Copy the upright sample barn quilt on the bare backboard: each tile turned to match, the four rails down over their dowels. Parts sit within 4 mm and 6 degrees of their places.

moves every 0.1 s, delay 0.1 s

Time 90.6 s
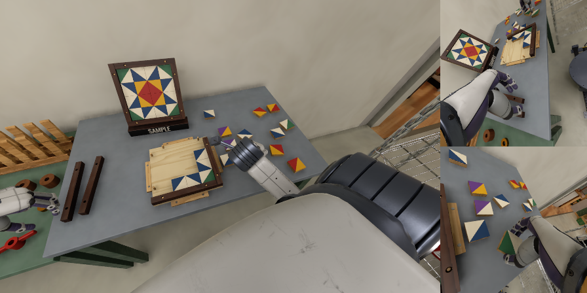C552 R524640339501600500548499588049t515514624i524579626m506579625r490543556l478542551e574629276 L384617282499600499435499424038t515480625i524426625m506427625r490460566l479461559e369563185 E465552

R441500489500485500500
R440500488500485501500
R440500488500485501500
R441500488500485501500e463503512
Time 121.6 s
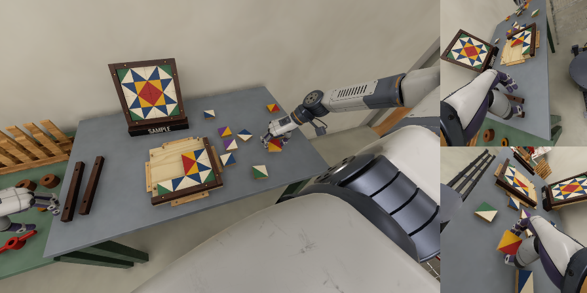C552 R555641362500600500400500494049t515515624i524579625m507579625r490540561l479540555e613540316 L384617282499600500435499424038t515480625i524426625m506427625r490460566l479461559e369563185 E465552

R444497485499497500500r500501497l500501498
R443500485500497500500
R443500484500497501500r500501498l500501498
R444499484500497501500
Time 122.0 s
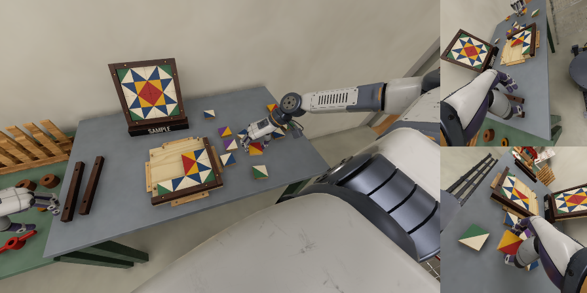C552 R534640356501600500401501489049t515515624i524579625m507579625r490541558l478541553e612548319 L384617282499600499435499424038t515480625i524426625m506427625r490460566l479461559e369563185 E465552

R443499484500497500500
R443500485501496500500r500501499l500501499
R442500485
R443500485500497500500
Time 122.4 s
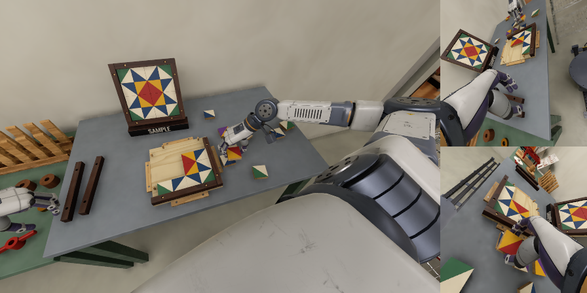C552 R511640350500600500401500485049t515515624i524579625m507579625r490541557l478542551e607569322 L384617282499600499435499424038t515480625i524426625m506427625r490460566l479461559e369563185 E465552

R444500484500497500500r499501499
R444500484500496500500
R444500484500496500500
R443499485500497501500
